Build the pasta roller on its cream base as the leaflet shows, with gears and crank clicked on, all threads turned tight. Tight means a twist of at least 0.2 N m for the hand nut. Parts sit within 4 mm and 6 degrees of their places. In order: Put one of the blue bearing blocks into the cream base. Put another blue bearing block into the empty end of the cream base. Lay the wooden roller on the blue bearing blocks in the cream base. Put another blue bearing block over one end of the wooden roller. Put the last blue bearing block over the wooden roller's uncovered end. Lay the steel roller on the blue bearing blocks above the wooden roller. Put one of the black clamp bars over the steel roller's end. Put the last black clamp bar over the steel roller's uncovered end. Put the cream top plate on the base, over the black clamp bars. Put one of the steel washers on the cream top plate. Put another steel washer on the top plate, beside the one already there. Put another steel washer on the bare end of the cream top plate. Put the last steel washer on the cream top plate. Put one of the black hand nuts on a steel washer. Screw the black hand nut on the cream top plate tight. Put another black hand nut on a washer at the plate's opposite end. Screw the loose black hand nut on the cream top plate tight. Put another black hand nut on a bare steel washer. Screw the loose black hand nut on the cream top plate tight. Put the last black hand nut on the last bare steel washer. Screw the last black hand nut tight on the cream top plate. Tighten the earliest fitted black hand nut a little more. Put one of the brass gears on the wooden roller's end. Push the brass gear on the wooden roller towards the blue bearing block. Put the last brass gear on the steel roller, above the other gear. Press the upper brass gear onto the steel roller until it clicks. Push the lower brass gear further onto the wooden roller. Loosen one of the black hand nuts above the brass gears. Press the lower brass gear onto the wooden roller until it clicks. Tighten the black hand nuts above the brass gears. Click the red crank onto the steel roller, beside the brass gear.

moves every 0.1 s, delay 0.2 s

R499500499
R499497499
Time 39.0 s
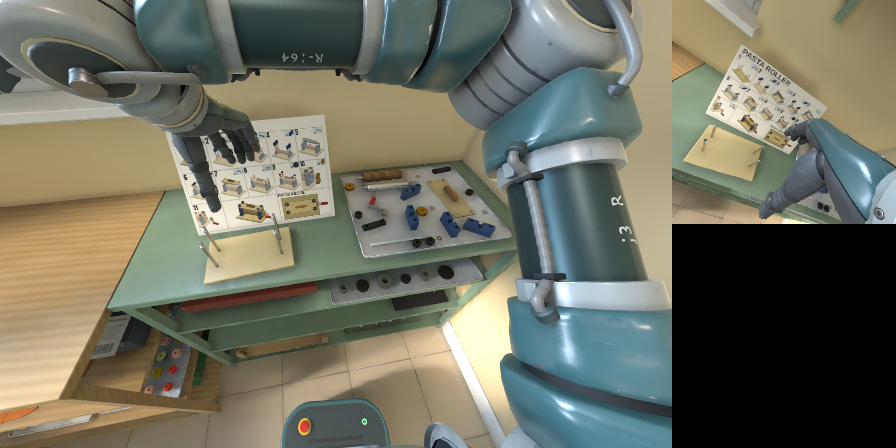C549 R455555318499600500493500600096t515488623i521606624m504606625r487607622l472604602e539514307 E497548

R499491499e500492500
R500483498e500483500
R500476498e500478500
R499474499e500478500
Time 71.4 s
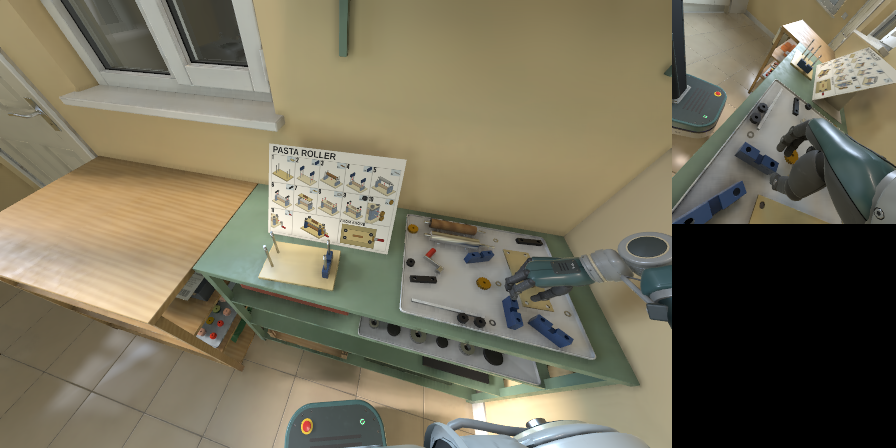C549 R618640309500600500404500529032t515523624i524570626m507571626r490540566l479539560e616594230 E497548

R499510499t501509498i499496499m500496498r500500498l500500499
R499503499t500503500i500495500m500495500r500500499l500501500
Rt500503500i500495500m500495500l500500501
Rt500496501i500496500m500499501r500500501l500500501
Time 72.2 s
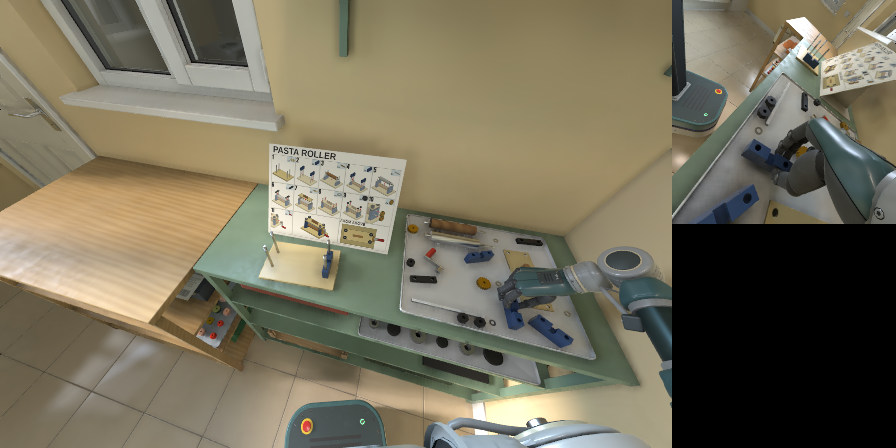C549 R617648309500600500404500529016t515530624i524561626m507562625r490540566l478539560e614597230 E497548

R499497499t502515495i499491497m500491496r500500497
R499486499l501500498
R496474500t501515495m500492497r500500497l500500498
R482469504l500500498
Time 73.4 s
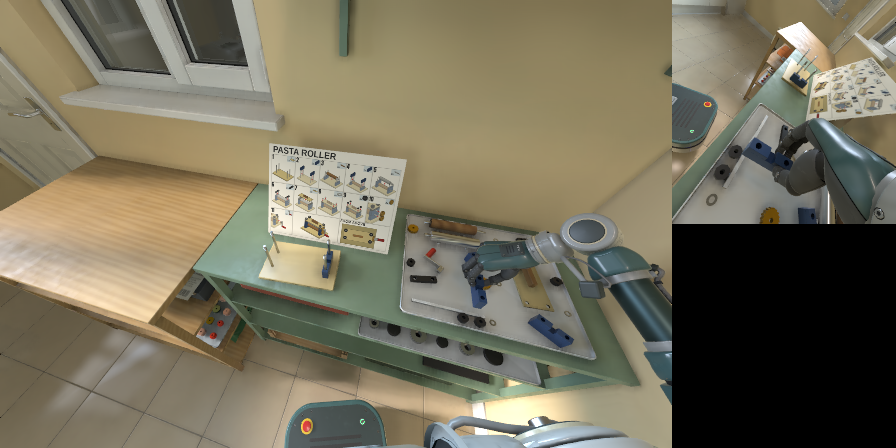C549 R586630317500600500404501529013t516533623i524561625m507562625r490541557l478541552e616594234 E497548

R443487514
R443487515
R442487516501500500500
R442487516
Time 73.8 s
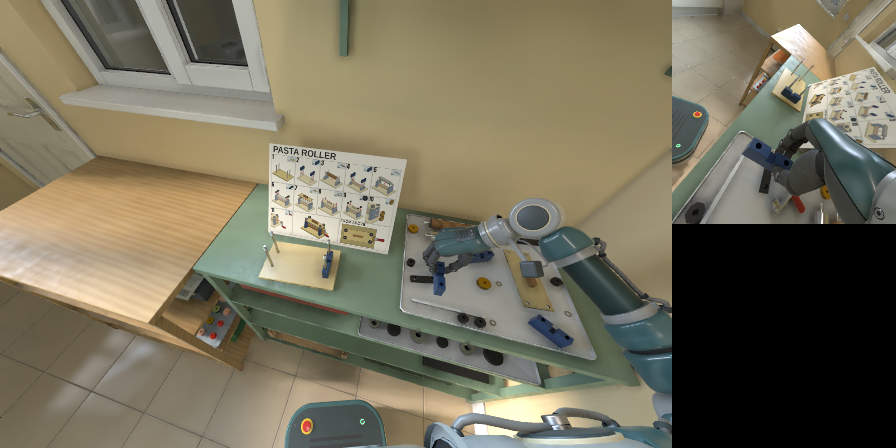C549 R561625323501600499404501528013t516533623i524561625m507562625r490542556l478542551e615593247 E497548

R442487515
R442487514
R443487514501500500500
R443487515
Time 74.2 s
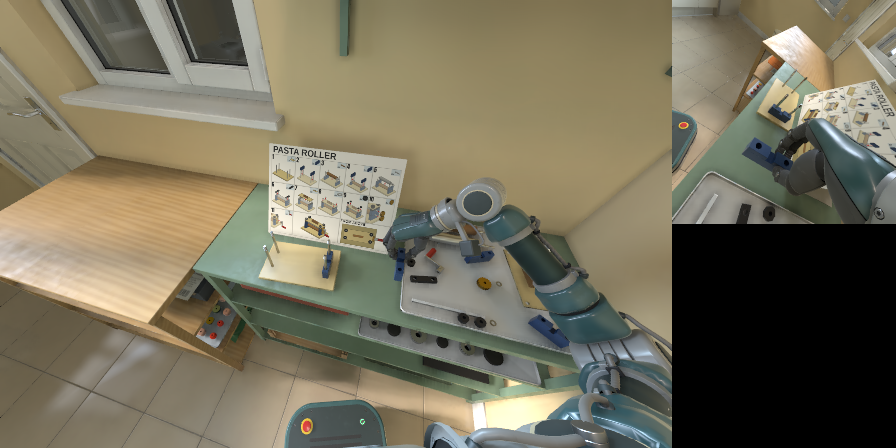C549 R536619329500600499404501528013t516533623i524561625m507562625r490542556l478542551e605601266 E497548

R443487515
R442488514
R442491515501499500500
R442494515
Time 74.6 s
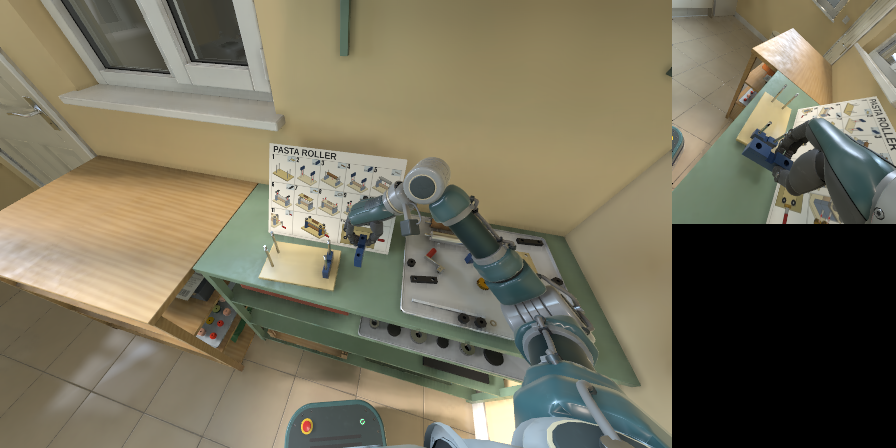C549 R512614336500600499404501528013t516533623i524561625m507562625r490542556l478542551e588605285 E497548

R442497515501498500500
R442499514501498501500
R442501515501497501500
R442502515501497501500
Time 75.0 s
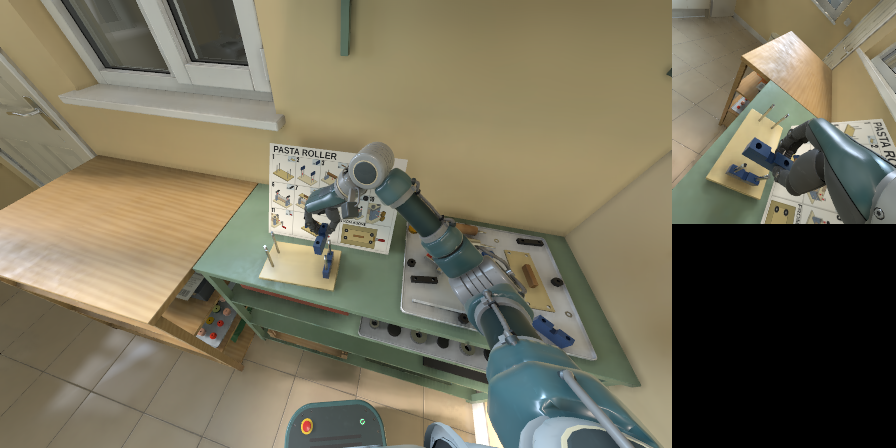C549 R487611342501600499403501526013t516533623i524561625m507562625r490542556l478542551e568604299 E497548

R442503515501497500500
R444503514501497500500
R450504513
R466509509501499501500
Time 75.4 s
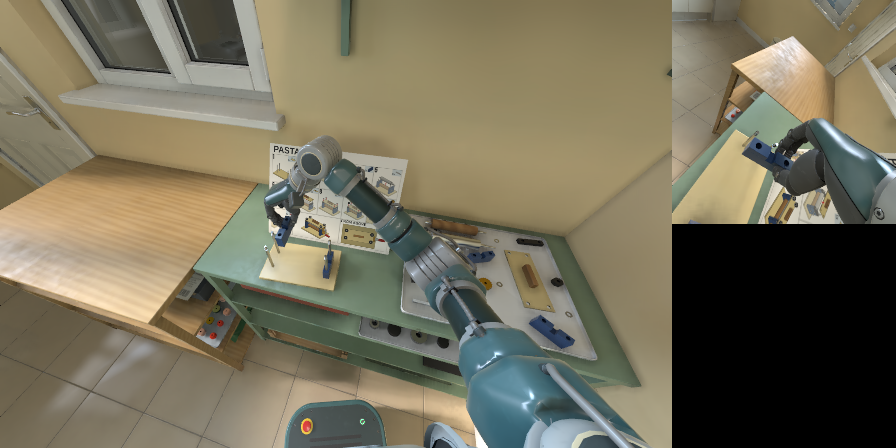C549 R462612348501600499402501521013t516533623i524561625m507562625r490542556l478542551e547600306 E497548

R482513505
R494510502
R499503500500500501500
hold
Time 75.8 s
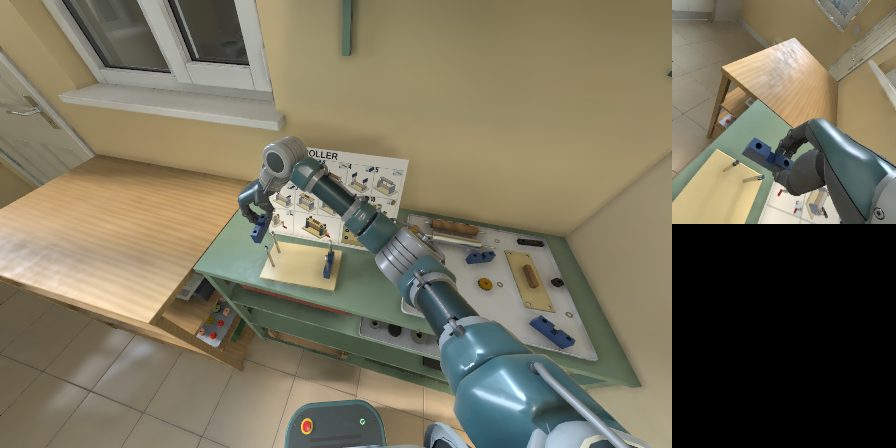C549 R447616352501600500402501519013t516533623i524561625m507562625r490542556l478542551e534597308 E497548

R500500499
hold
hold
hold
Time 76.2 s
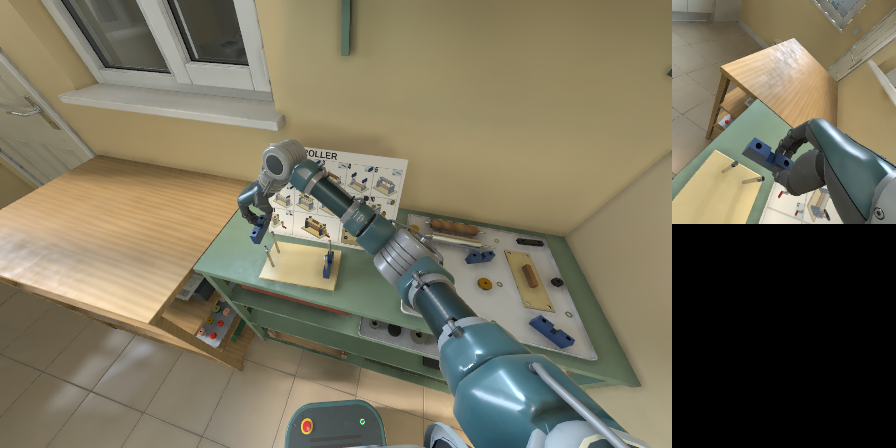C549 R446617352500600500402500519013t516533623i524561625m507562625r490542556l478542551e533597308 E497548

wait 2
R501500498
R503500496500500501500
R504501495
R504501496499500501500
R504500496499500501500
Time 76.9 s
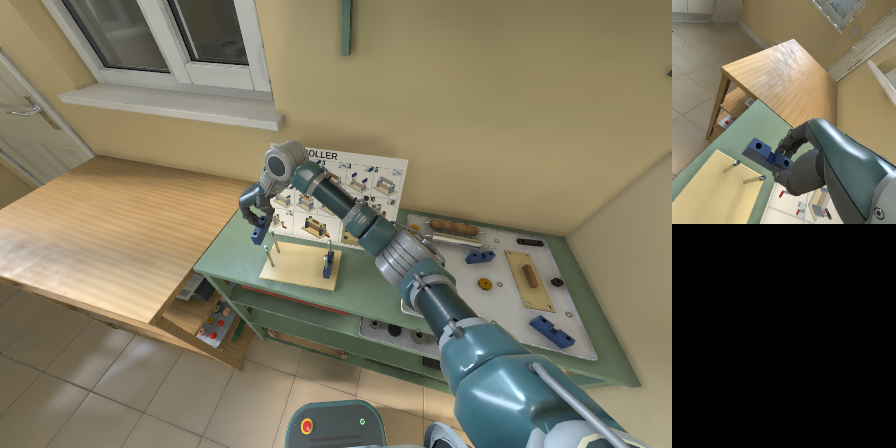C549 R447617352499600500402500519013t516533623i524561625m507562625r490542556l478542551e534598307 E497548

R504501496499500502500
R504501496
R504501495499500501500
R504501495499500501500
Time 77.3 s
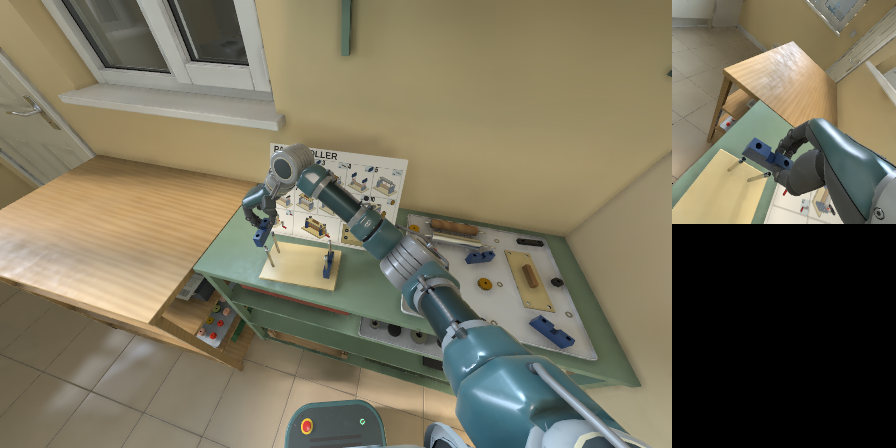C549 R449618351497600498402498519013t516533623i524561625m507562625r490542556l478542551e536600306 E497548

R504501496
R504501496500500501500
R503502497
R500503499t502516495m499493498r500501500
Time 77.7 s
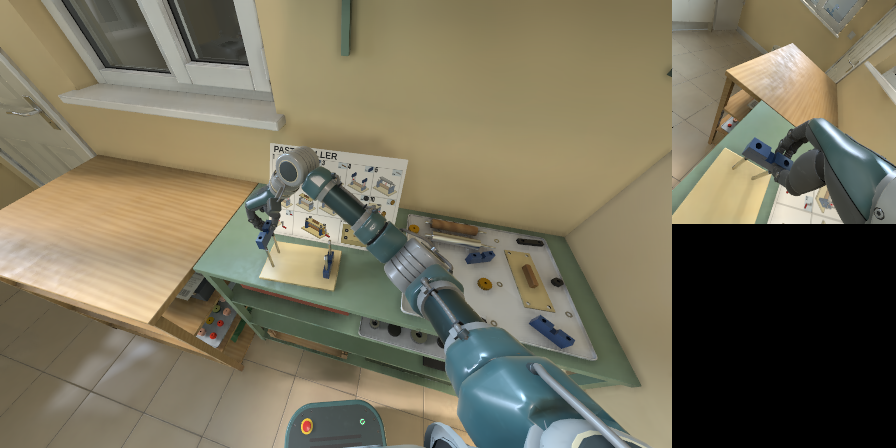C549 R451618349496600497402496519013t516533623i524561625m507562625r490542556l478542551e539602305 E497548

R498503500
R498503499
R499504498
R499505498
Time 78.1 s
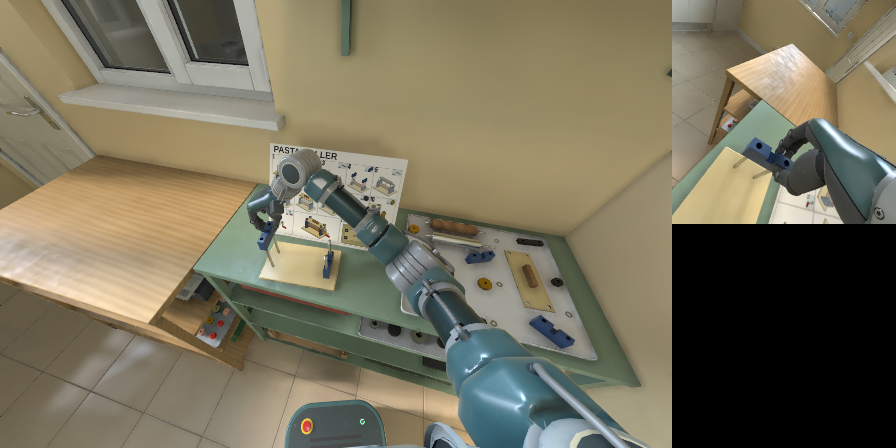C549 R451620349495600497402496519013t516533624i524561625m506562625r490543556l478542551e540603305 E497548

R499504498
hold
hold
hold
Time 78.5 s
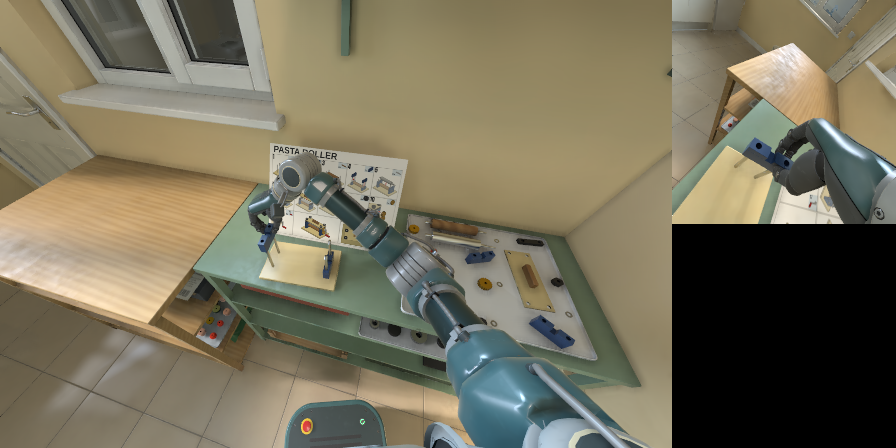C549 R451621349495600498402496519013t515534624i524561625m506562625r490543556l478542551e540604304 E497548

R499502499
R499504499
R499507499
R499510499
R500513499
R500519498
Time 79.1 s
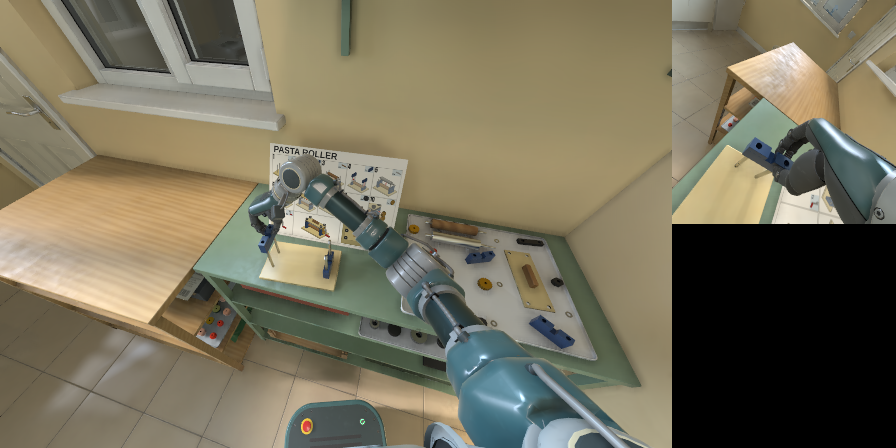C549 R451623349495600497402496519013t515534624i524561625m506562625r490543556l478542551e540604304 E497548

R500526499499500500500
R500527499
R500528499
R499530499
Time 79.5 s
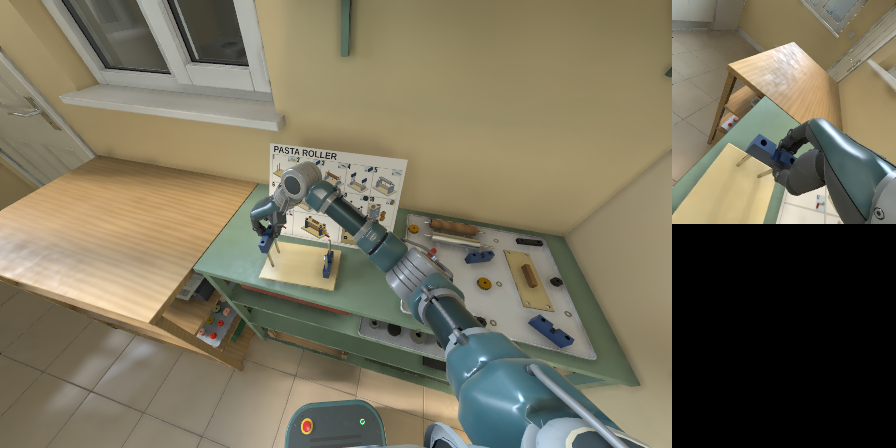C549 R451628350494600498402495519013t516533624i524561625m506561625r490543556l478542551e540606303 E497548

R498524499t500509497i499495499m500494497
R500521498t499503499i500497500m500497499
R500519499t499500500i500498500m500499500
R501516499i500498499m500499500
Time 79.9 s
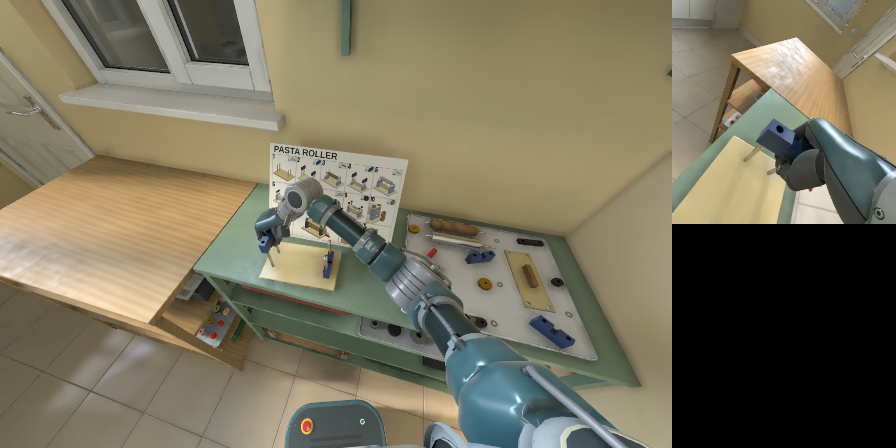C549 R451639349495600497402495519000t517545620i523555623m506555623r490543556l478542550e540610299 E497548

R500510499i499497500m500498500
Rt499500500i500498500m500499500
Rt499499501i500499500
Rt499497502m500501501l500500501
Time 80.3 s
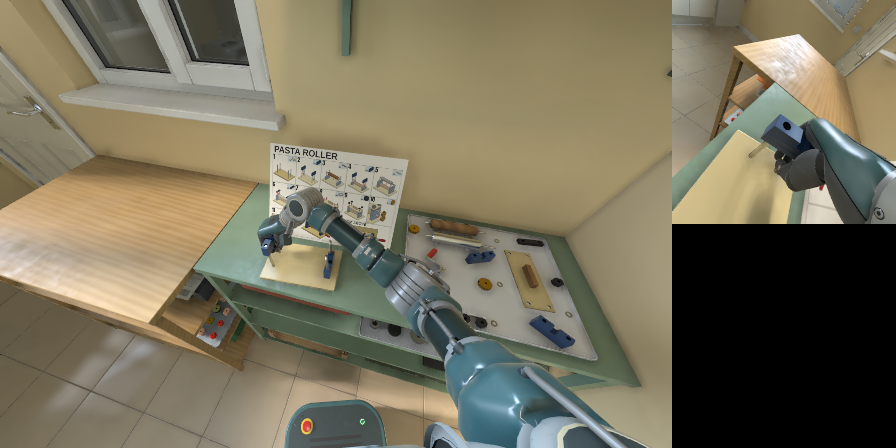C549 R451646349495600497402496520000t517544621i523555624m506555623r490543556l478542550e540612298 E497548

R501500499t499497502i500501501
R501499500t499496502i500502501m500502501r500499502l501499502
R501499501t499494501i500504501m500504501r500498506l501499503
R501499503t499493501i501505500m500505501r500498508l501498507
R501499504t499494501r500499504
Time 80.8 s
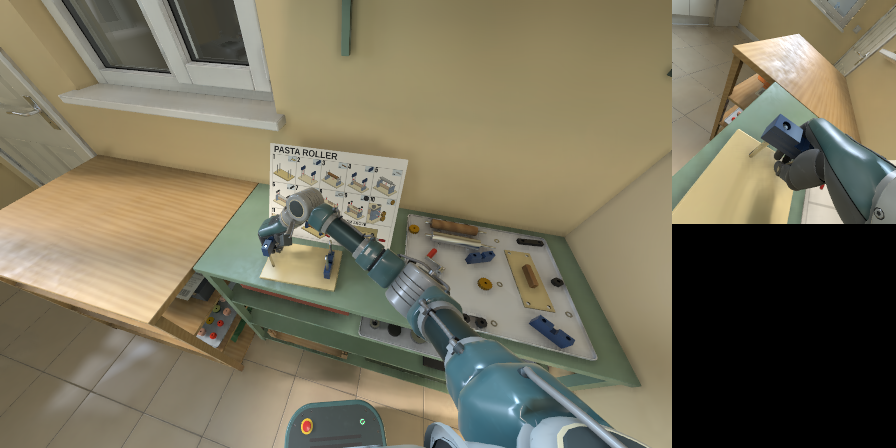C549 R451646349495600497402496520000t516540623i523555625m506556624r490543557l478542551e540612298 E497548

Ri500503500r500500502
Rr500500502l500500502
hold
R499499499t500498500i500502500m500502500
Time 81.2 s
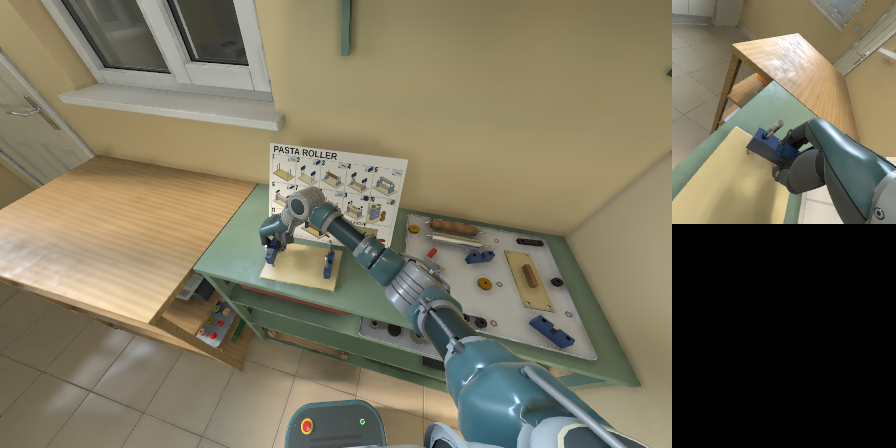C549 R452646351495600497402496520013t515533624i524561625m506561625r490541563l479540558e540612298 E497548

Rr500499501
Rt500498500i500502500m500502500
Rt500494500i500506500m500506500
hold
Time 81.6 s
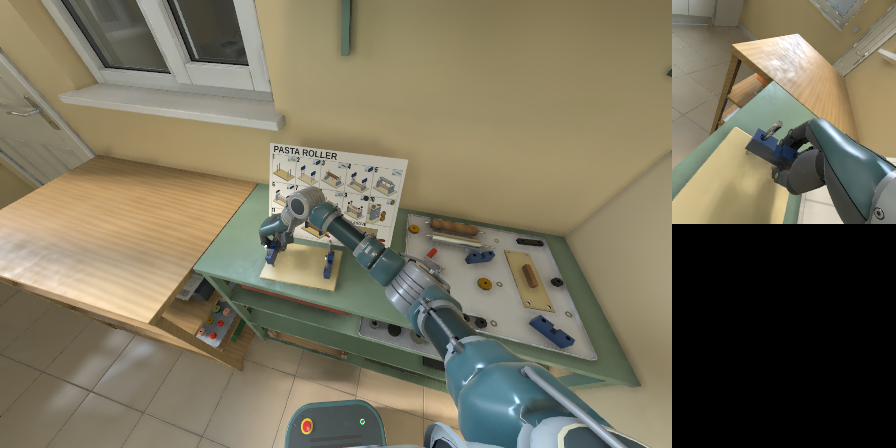C549 R452645351495600497402495520017t515531625i524563625m506562625r490541565l478540559e540612298 E497548

hold
hold
hold
hold
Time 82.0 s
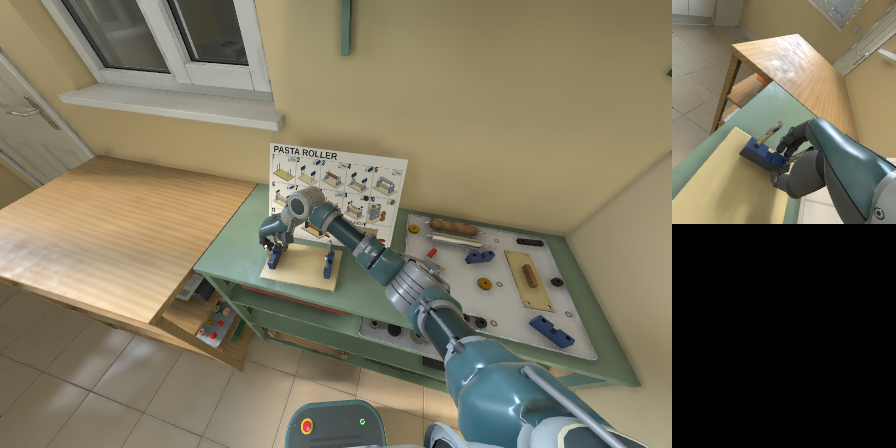C549 R452645351495600497402495520028t515525625i524568625m506568625r490540566l478540559e540612298 E497548

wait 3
R500487499
R500473499
R502458498
R508452496t500498500i500502500m500502500
R524456492500502500500t500493500i500508500m500508500
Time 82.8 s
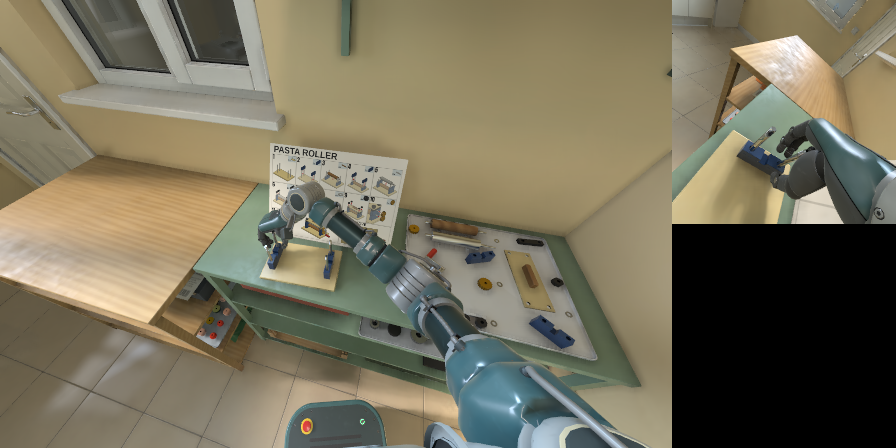C549 R452640351495600497402495520028t515525625i524568625m506568625r490540566l478540559e540610299 E497548

R540468488499504499500t500492500i500508500m500509500
R551482484499505499500i500506500
R556492482499505500500
R557497482499505500500
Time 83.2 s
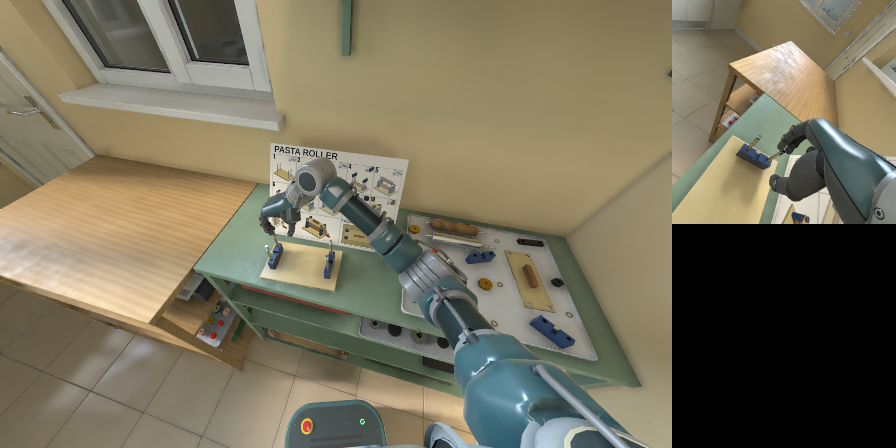C549 R462622348495600497403495522041t515520625i524575625m506576626r490540566l478540559e549607302 E497548

R556498482499505499500
R555499483500505499500
R556499483500504500500
R556499482499504500500
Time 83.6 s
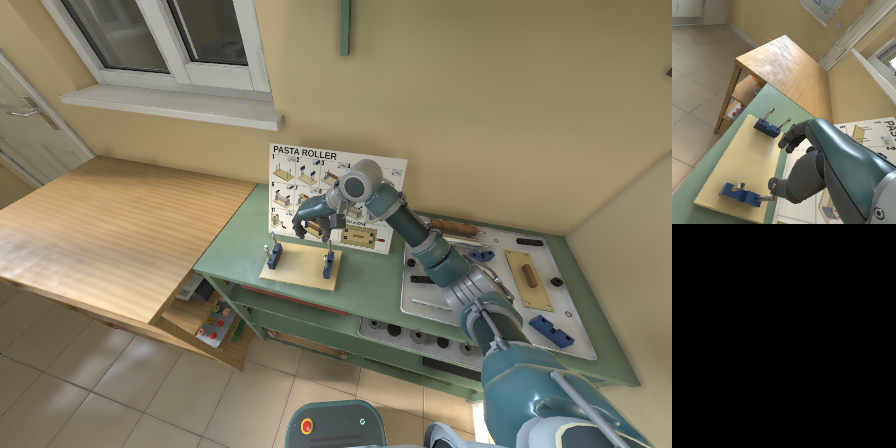C549 R486619341495600498405496530045t515517625i524577625m506578625r490540566l478540559e569609293 E497548

R556499483499505499500
R556499485499506499500
R556500487499508499500e540488460
R556502494499511499500e535487460
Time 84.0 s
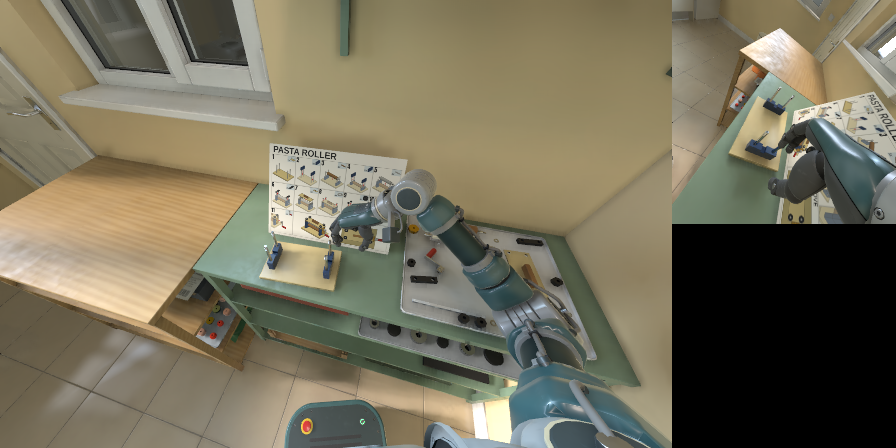C549 R511619335495600498407496537045t515517625i524577625m506578625r490540566l478540559e590608280 E497548

R556505503499516499500e530485463
R554508514499521499500
R552510522500524499500
R549511528500526498500
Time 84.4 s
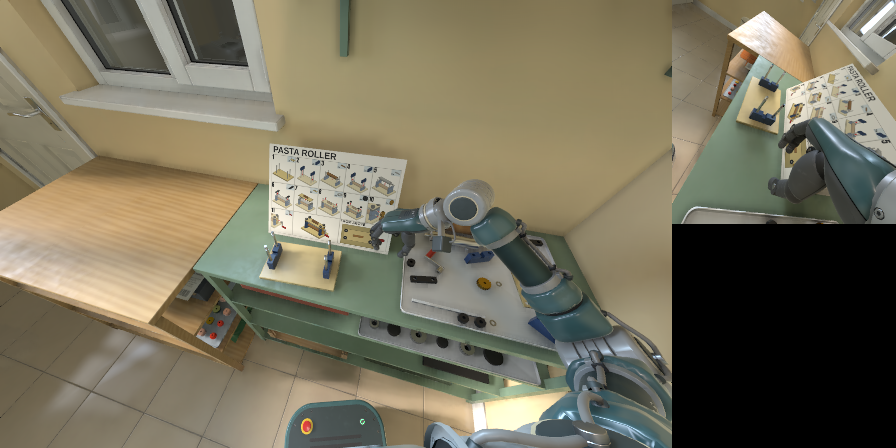C549 R536620333495600498415497552045t515517625i524577625m506578625r490540566l478540559e605602264 E497548

R548512530500528498500
R547513531500529498500
R547513531500528498500
R547512531501528498500
